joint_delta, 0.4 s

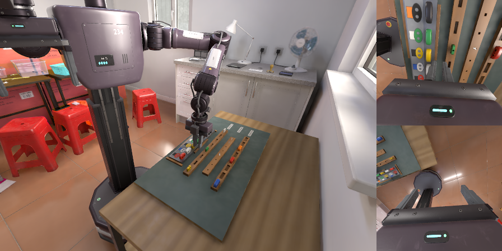R joints -9 138 37 123 -74 49 151, 373 -239 420, 0 0 -100, 0 -100 0, 110. L joints 87 50 -113 110 -66 -11 73, 407 216 69, 0 0 -100, 97 26 0, 15. Torso joints 730. Base. Camera 841 -242 536, -64 58 -50, 66 75 3

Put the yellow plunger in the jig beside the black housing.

R501499500501500500500500 L480341543380474532550500 B500500500
